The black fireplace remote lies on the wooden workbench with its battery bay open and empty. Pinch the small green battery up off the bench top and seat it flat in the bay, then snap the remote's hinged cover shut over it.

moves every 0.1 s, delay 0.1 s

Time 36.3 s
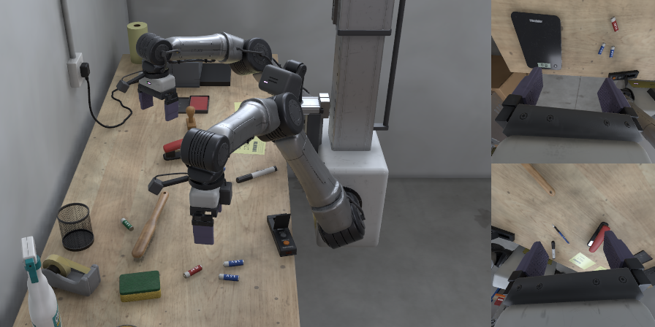C534 R446713634500600494428504569094e509693682 L486706503500600500512500599094e523682573

hold
R500498500 L500498500
R500492500e500492500 L500492500e500492500
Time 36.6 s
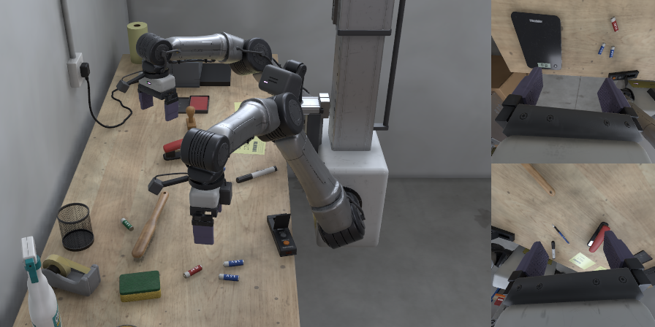C534 R446713634500600494428504569094e509693682 L486706503500600500512500599094e523682573

R500485500e500484501 L500485500e500484500
R500478500e500479500 L500478500e500479500
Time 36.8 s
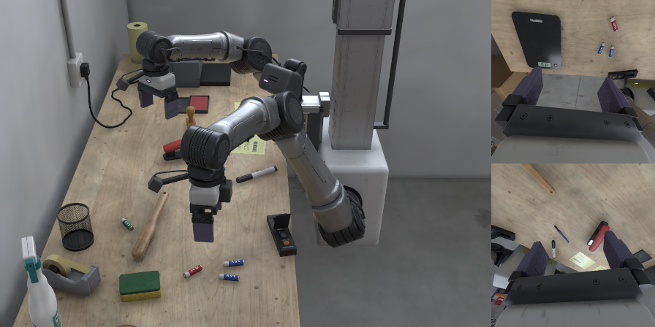C534 R446711634500600494428504569094e509692682 L486704503500600500512500599094e523681572

R500474500e499480497 L500474500e500479498
R500474500e499480497 L500474500e500479498
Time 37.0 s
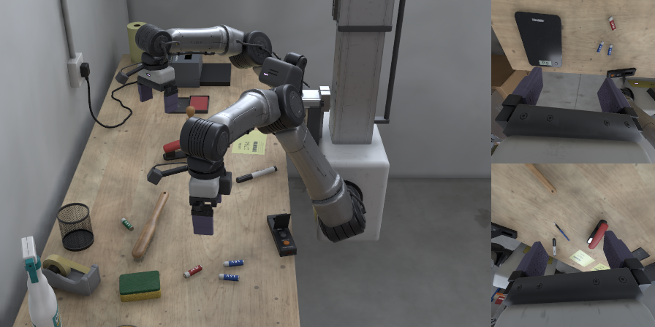C534 R446706634500600494428504569094e509688682 L486699503500600500512500599094e523676572

R500478500e500480499 L500478499e500479499
R500480500e500479500 L500480500e500479500
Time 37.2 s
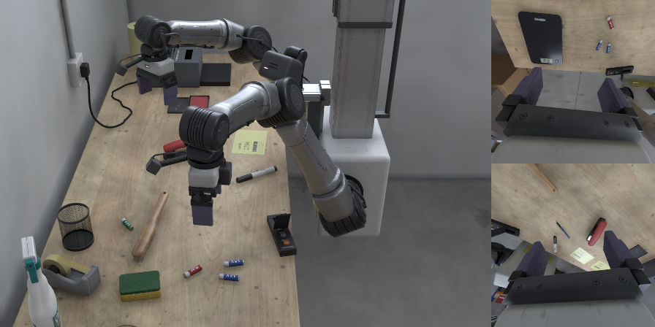C534 R446700634500600494428504569094e509684681 L486693503500600500512500599094e524672572

R500480500e500479500 L500480500e500479500
R500481500e500479500 L500481500e500479501
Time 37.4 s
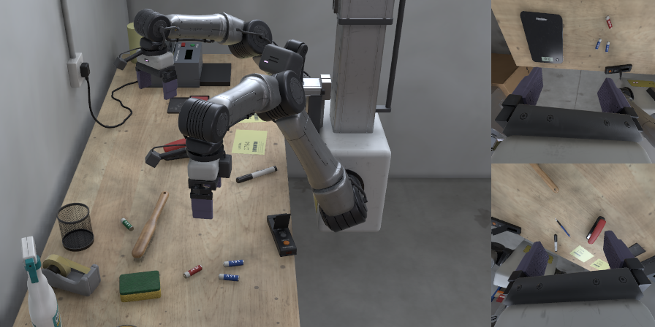C534 R446696634500600494428504569094e509679681 L486689503500600500512500599094e524668572

R500481500e500479500 L500481500e500480500
R500479500e500480500 L500480500e500480500
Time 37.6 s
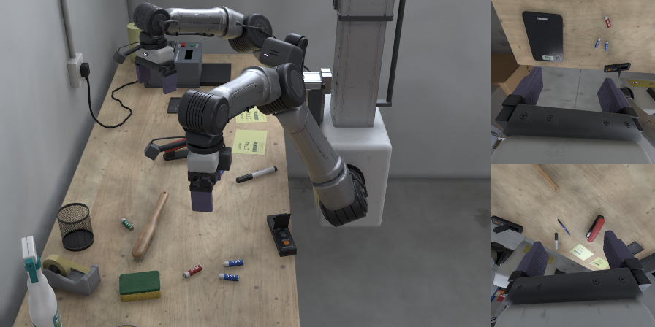C534 R446692634500600494428504569094e509675681 L486685503500600500512500599094e524663572

R500479500e500480500 L500479500e500479500
R500483500e500479501 L500482500e500479501
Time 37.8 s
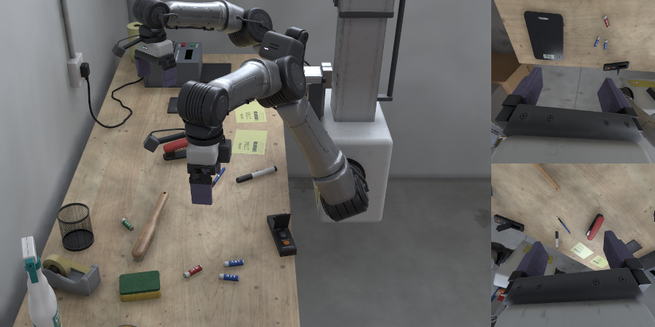C534 R446687634500600494428504569094e509671681 L486680503500600500512500599094e524659572

R500488500e500480504 L500488500e499481503
Re500489503 L500495500
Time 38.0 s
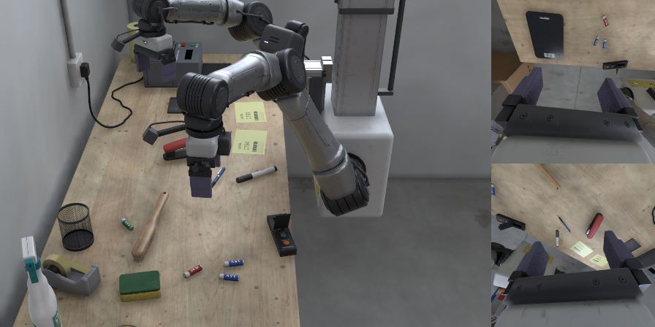C534 R446684634500600494428504569094e509666682 L486677503500600500512500599094e524655572

hold
hold
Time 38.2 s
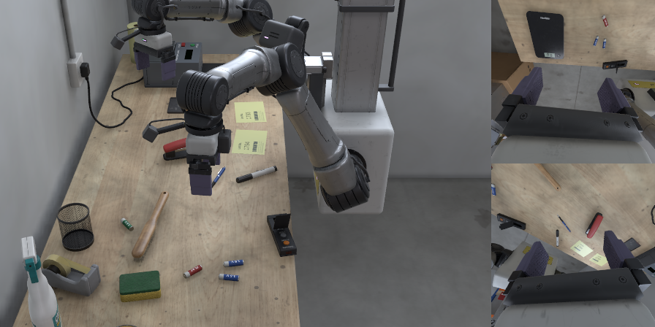C534 R446683634500600494428504569094e509663683 L486676503500600500512500599094e523652573

hold
hold
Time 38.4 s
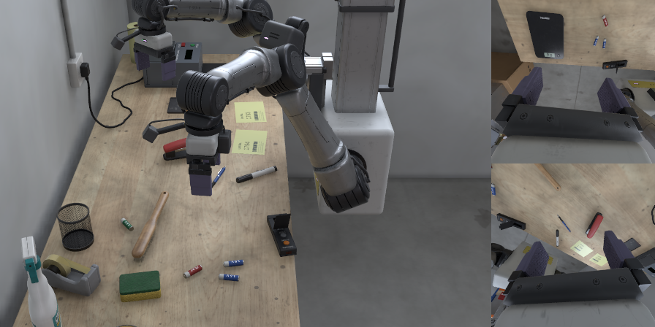C534 R446683634500600494428504569094e509663683 L486676503500600500512500599094e523652573

B500500501
B500500509
B500500522
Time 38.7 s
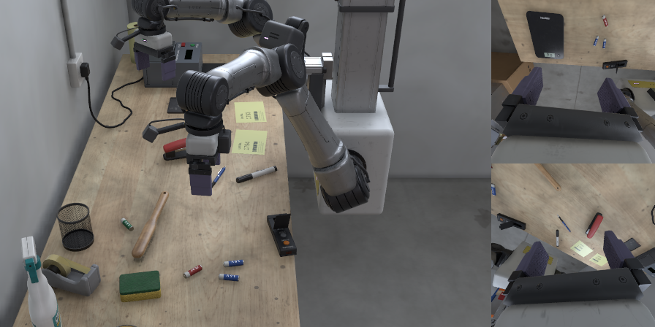C534 R446683634500600494428504569094e509663682 L486676503500600500512500599094e523652572

R500500499 B500500537
B500500550
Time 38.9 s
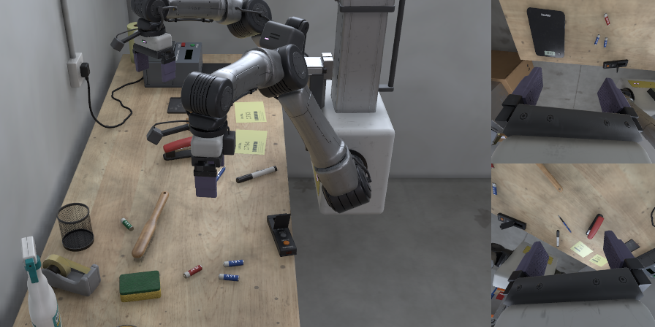C534 R446683631500600494426504567094e507663681 L489676501500600500509500600094e525652571

B500500561
B500500569
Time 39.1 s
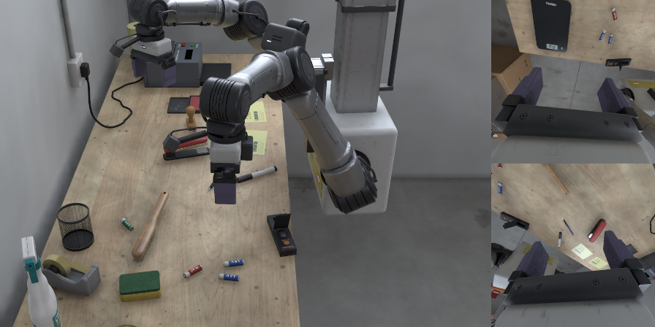C534 R447683621501600494421504561094e504663675 L499676495500600500502500600094e530652567

B500500574
B500500576
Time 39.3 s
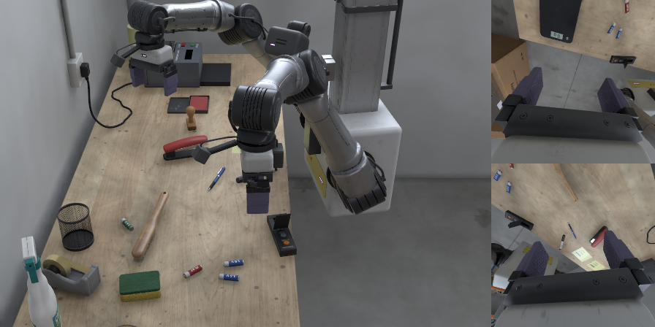C534 R448683608501600494415504553094e500664668 L513676488500600500492500600094e537652563

B500500574
B500500569
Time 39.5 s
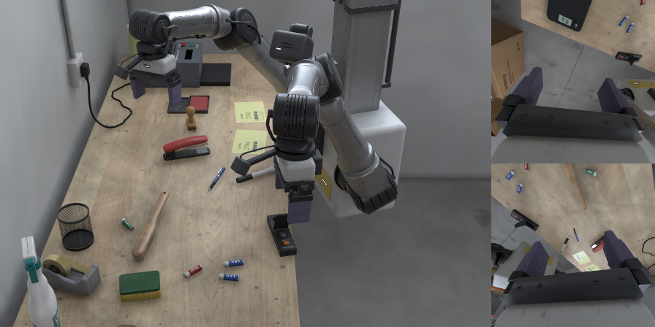C534 R452683594502600494410504543094e497664659 L530676481500600500481500598094e545652559

B500500560
B500500549
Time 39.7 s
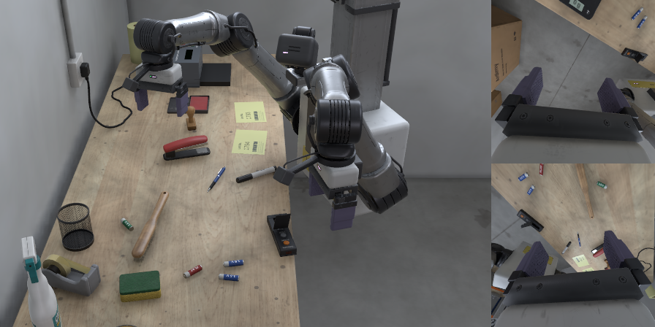C534 R457683581503600495406504534094e495664650 L546676477500600500471500596094e553652556

B500500537
B500500523
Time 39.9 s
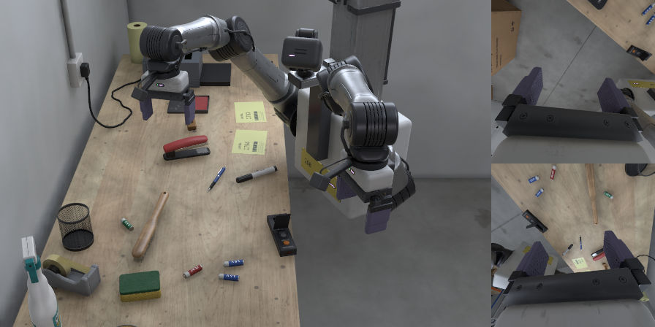C534 R461683572503600495404504526094e494664644 L559676475499600500464500593094e559652554

hold
hold
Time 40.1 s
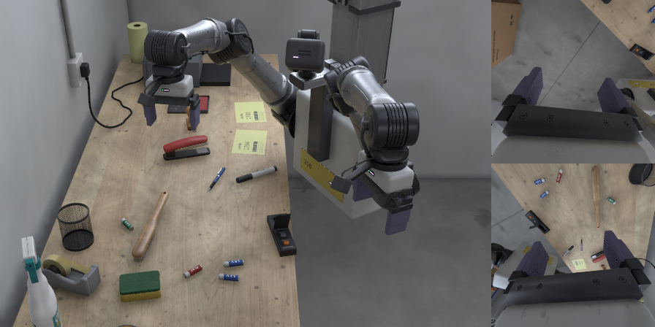C534 R464683567503600495403504523094e494664640 L565676474500600500460500592094e562652553

hold
hold
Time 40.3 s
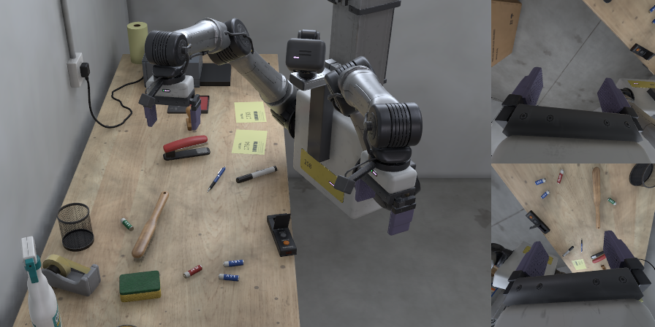C534 R464683567503600495403504523094e494663640 L565676474500600500460500592094e562652553

hold
R495507501499507501500
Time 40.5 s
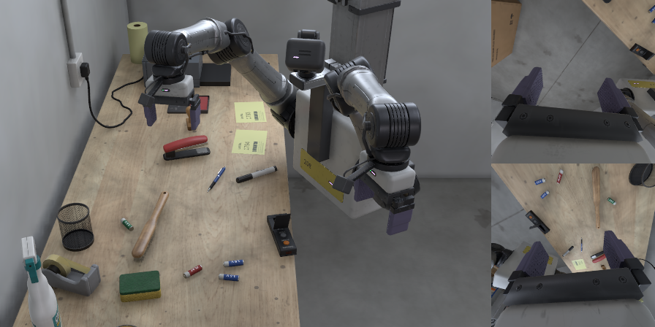C534 R464683567503600495403504523094e494663640 L565676474500600500460500592094e562652553

R489516502498516502494e490500512
R484524503497525503500e484503517
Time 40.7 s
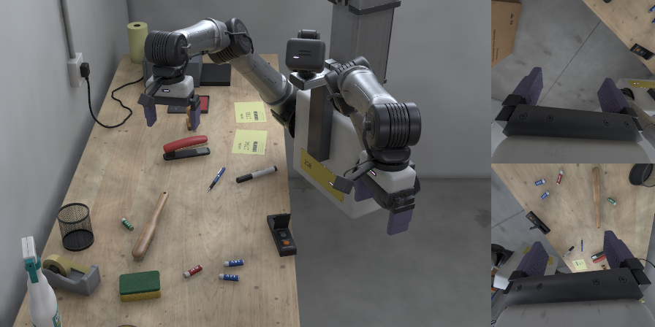C534 R463684567502600494404504526094e493663641 L565676474500600500460500592094e562652553

R481529502496530503490e483504518
R479532502496532504500e483505516
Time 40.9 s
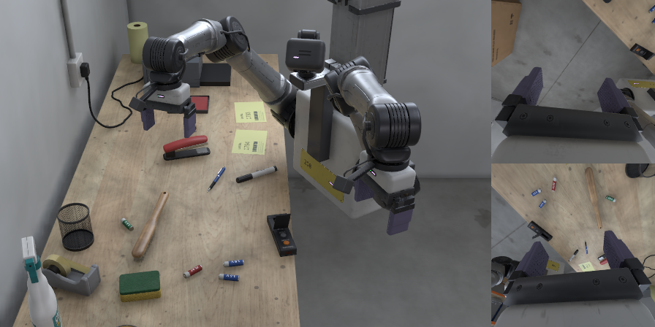C534 R460689568499600492409503542094e490664645 L565676474500600500460500592094e562652553

R478532503496533504486e484506513
R478532504497533505500e484509510
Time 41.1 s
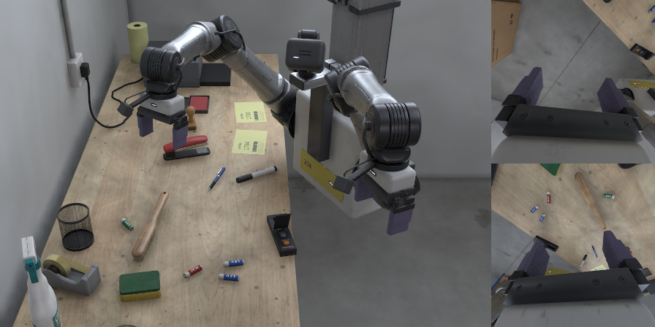C534 R456696568495599490422502562087e486665648 L565676474500600500460500592094e562652553

R478532505498533505496e488508506
R478532504498533505500e488509502
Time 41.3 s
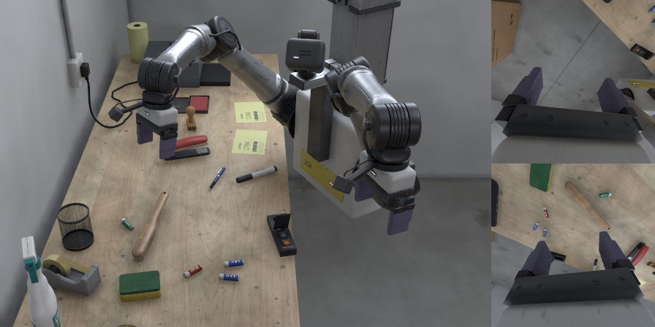C534 R451703569489599490439501579080e483667650 L565676474500600500460500592094e562652553

R478532504499534506496e486513500
R478532505499534506500e485516497
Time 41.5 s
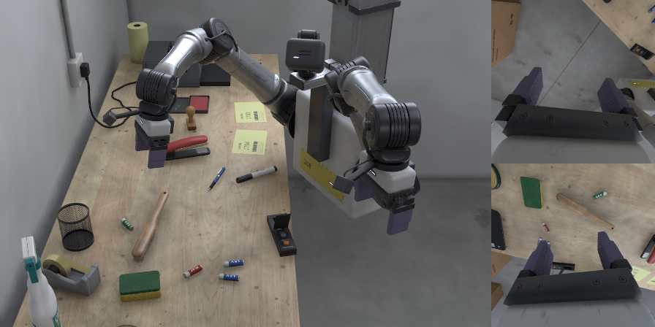C534 R446710570483598492460501592076e481668651 L565676474500600500460500592094e562652553

R479531505499533506496e487516495
R479531506500533505500e487518492
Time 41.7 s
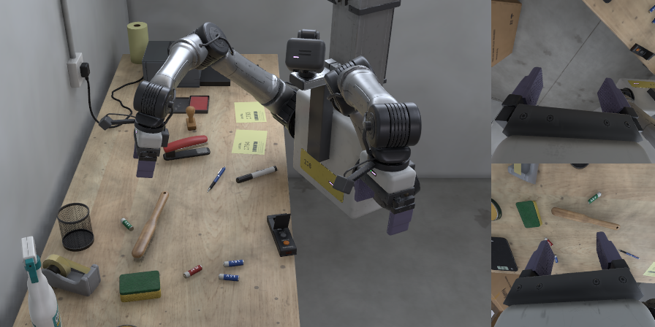C534 R442717571477597496484500599072e477672650 L565676474500600500460500592094e562652553

R479532505501533505496e488519488
R479532505501533505500e488522486
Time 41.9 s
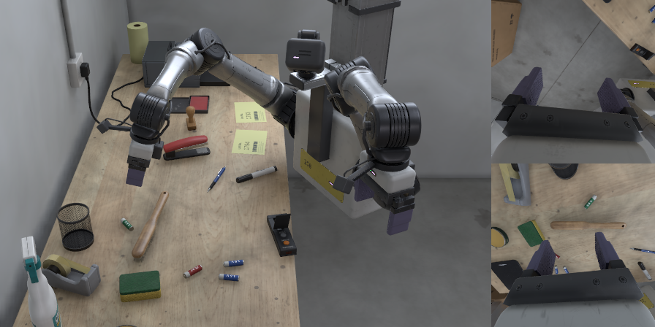C534 R437723572474596502508500600068e475675649 L565676474500600500460500592094e562652553

R480532506502533506496e488525485
R480533507503533505500e486530484
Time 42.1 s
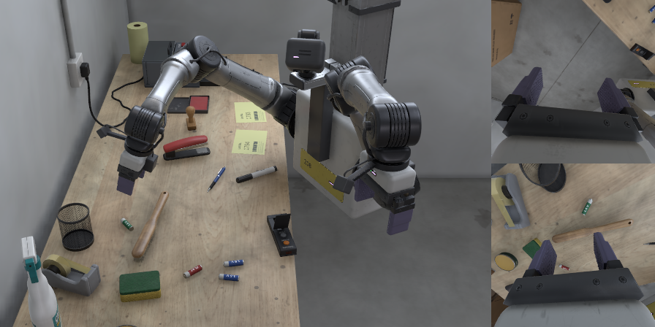C534 R432730573472595510532500595064e472680646 L565676474500600500460500592094e562652553

R480535507503532505500e489530482
R482538507502528504500e490529485
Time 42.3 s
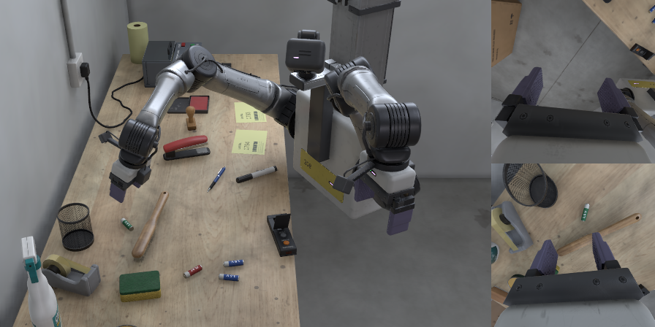C534 R428737574471594519554500584060e469686642 L565676474500600500460500592094e562652553

R485538507502521503500e488530490
R490533507501512501500e488524497
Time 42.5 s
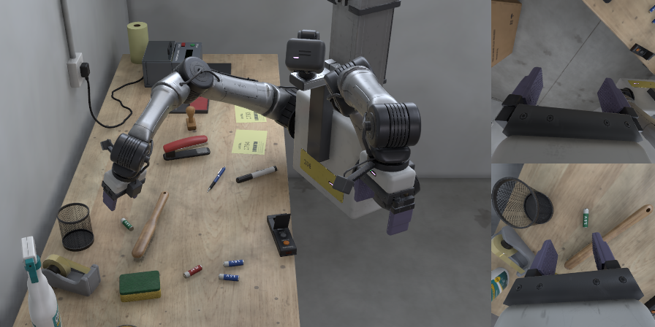C534 R424745576473593526570500571060e467692639 L565676474500600500460500592094e562652553

R493526506501505500497
R497515504500501500497
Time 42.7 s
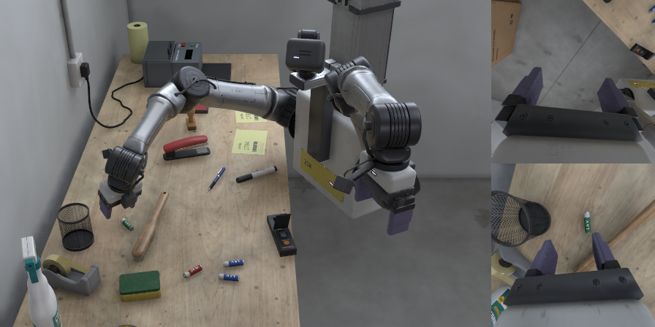C534 R422753577476592530577500563060e465698638 L565676474500600500460500592094e562652553

R499506501500500500497
R500500500500500500497
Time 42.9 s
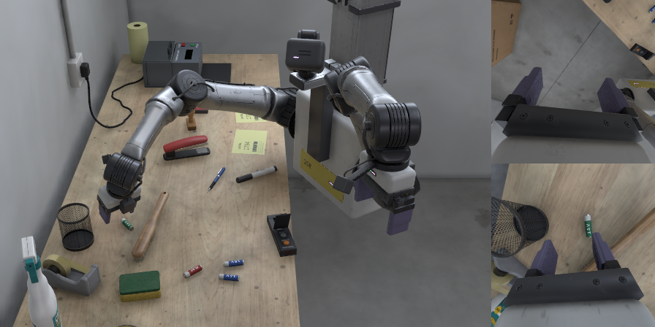C534 R421756578476592531578500562060e463700638 L565676474500600500460500592094e562652553

hold
hold
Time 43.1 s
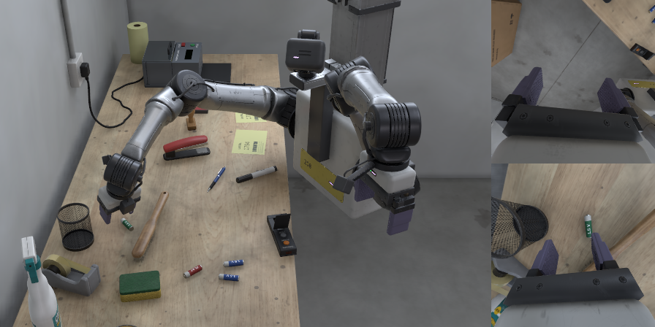C534 R421757578476592531578500562057e463700638 L565676474500600500460500592094e562652553

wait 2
R504508506500499500473
R508516513
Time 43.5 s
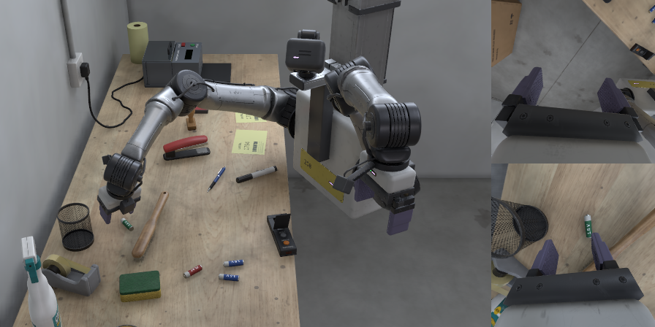C534 R421756578476592531578500562057e463700638 L565676474500600500460500592094e562652553

R509521518500499500500e489502522
R508521517e488507522
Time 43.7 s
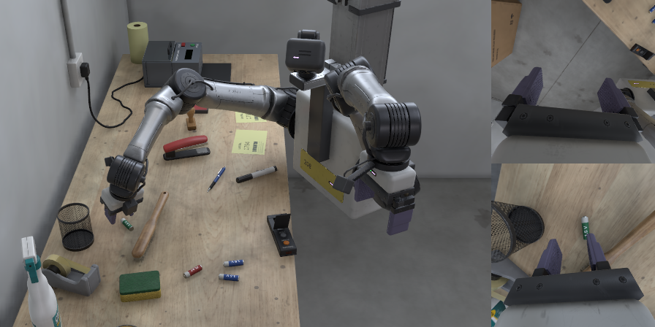C534 R423760581476592530578500563039e462699641 L565676474500600500460500592094e562652553

R506521512e490510515
R504519507
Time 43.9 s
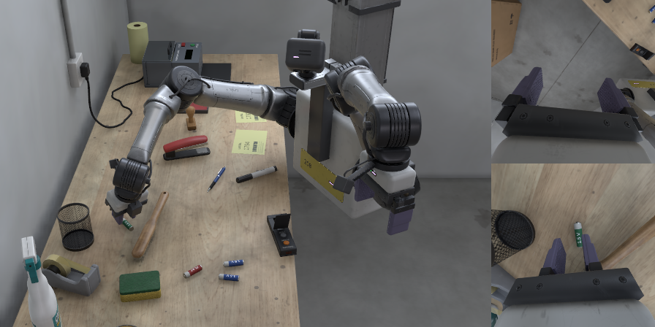C534 R424764585475592530577500563030e459701646 L565676474500600500460500592094e562652553

R502517503500499500500
R500514501
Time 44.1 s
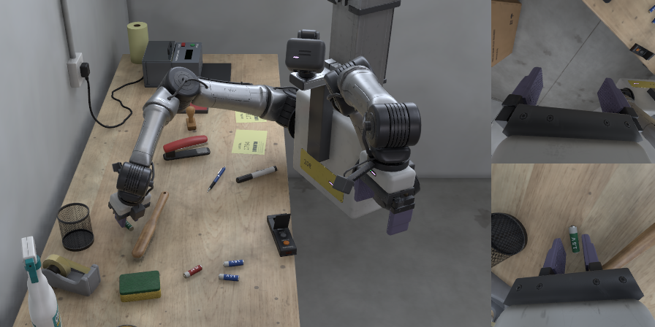C534 R425768586475592530577500563030e458703648 L565676474500600500460500592094e562652553

R500511500
R500508500
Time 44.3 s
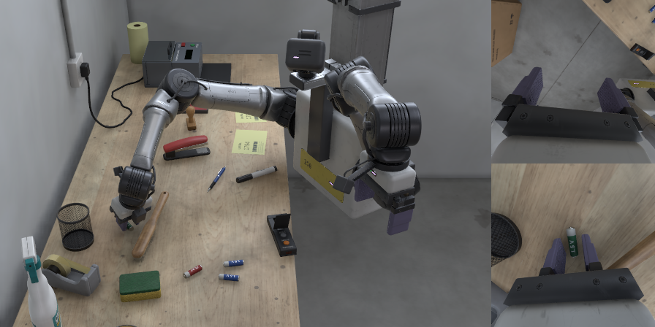C534 R425771586475592530577500564030e457704648 L565676474500600500460500592094e562652553

R500505500
hold
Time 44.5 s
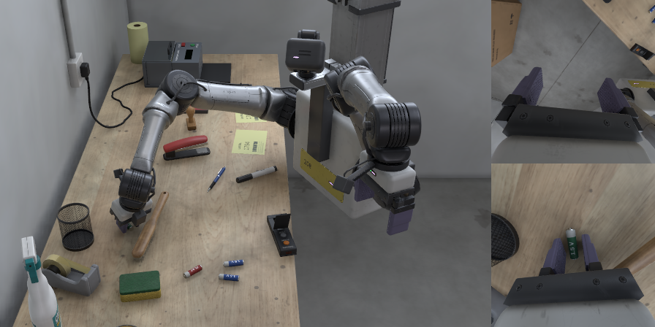C534 R425773586475592530577500564030e457705648 L565676474500600500460500592094e562652553

R500504500
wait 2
R500502500
R500500500500500500470
R500499500
hold
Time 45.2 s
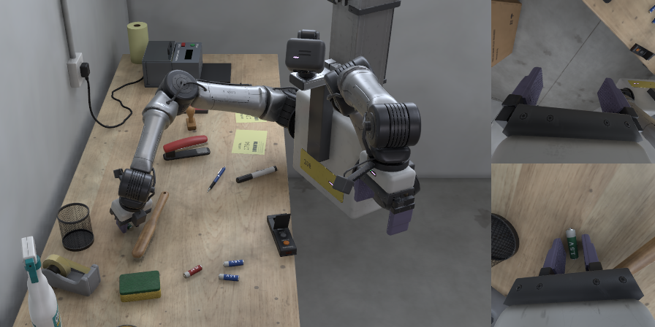C534 R425773586475592530577500564030e457705648 L565676474500600500460500592094e562652553

hold
hold
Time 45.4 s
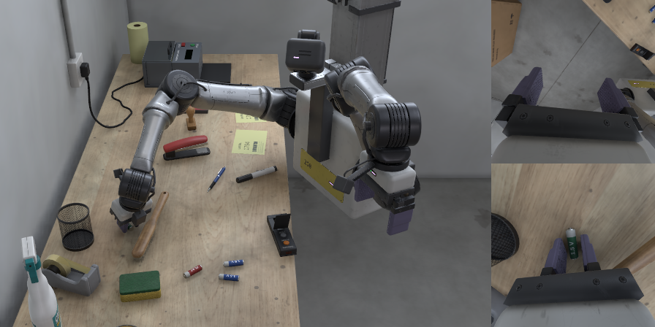C534 R425773586475592530577500564022e457705648 L565676474500600500460500592094e562652553

hold
R499498497
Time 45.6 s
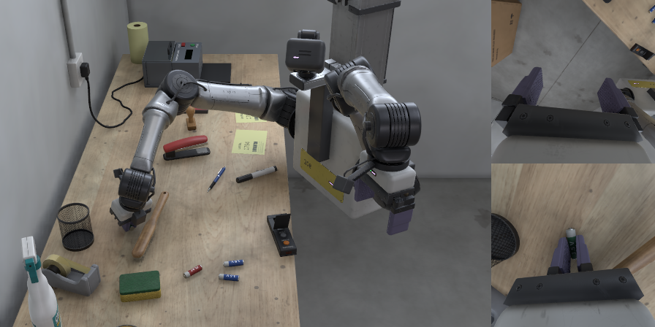C534 R425772586475592530577500564013e457705648 L565676474500600500460500592094e562652553

R495485483
R493471468500499500500
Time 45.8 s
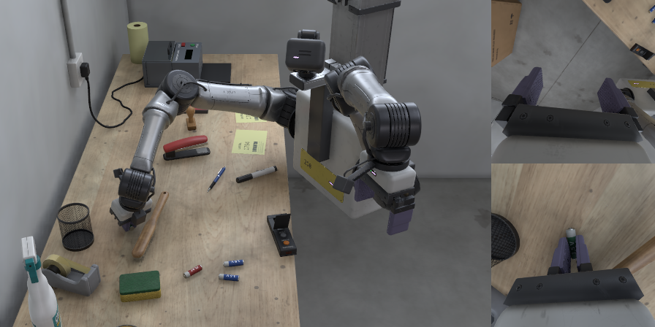C534 R425772586475592530577500564013e457705647 L565676474500600500460500592094e562652553

R498463457500492500500
R507465453500483500500
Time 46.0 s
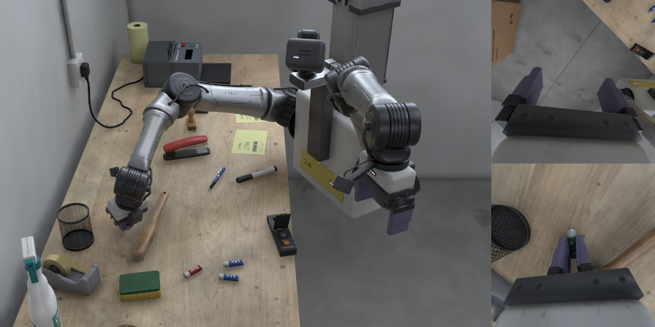C534 R423766580475592530577500564013e460705641 L565676475500600500460500592094e562652553

R517476454500474501500
R525487458499468500500
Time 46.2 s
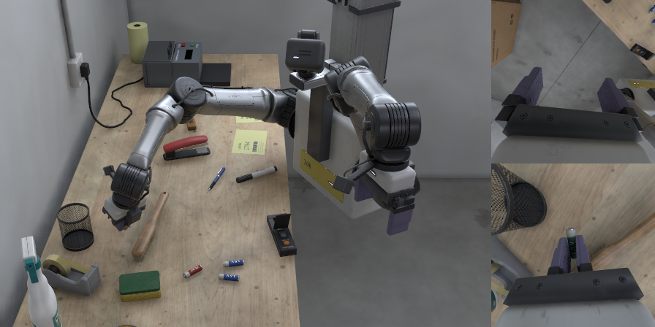C534 R425759570472592527569499573013e464704634 L565676474500600500460500592094e562652553

R531493466499466499500
R534494475499465500500
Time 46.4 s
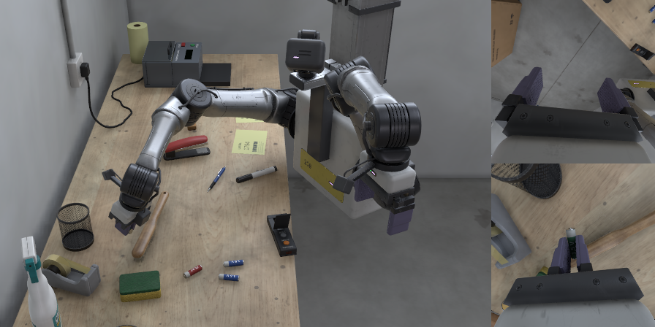C534 R430756561467592519550500586013e467703630 L565676474500600500460500592094e562652553

R537497485500465500500
R540499494500466499500
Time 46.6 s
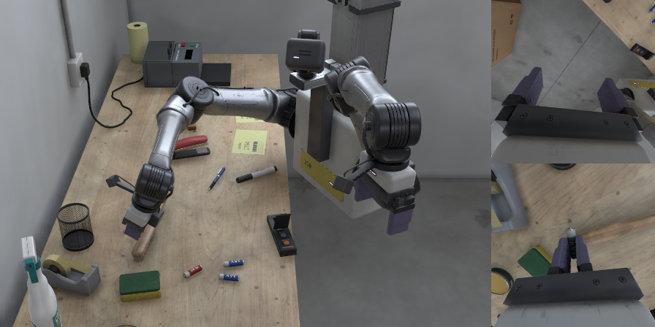C534 R437754555463592510527500596013e468700630 L565676474500600500460500592094e562652553

R543500503500466499500
R546500510500466499500e494484526
